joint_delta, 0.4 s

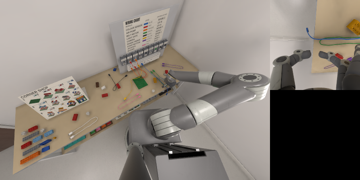R joints 78 69 58 125 -133 64 12, 492 -258 84, 23 -27 -93, 88 47 8, 22, tips 0 -24 158, 30 125 157, 0 21 160, -30 125 157. Torso joints 857. Base. Head -4 62. Camera 4 152 928, 47 -3 -88, -7 -100 0

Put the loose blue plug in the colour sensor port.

R405545498428499683715499t500500500i500501500m500500500 T501 B500500500 E501500
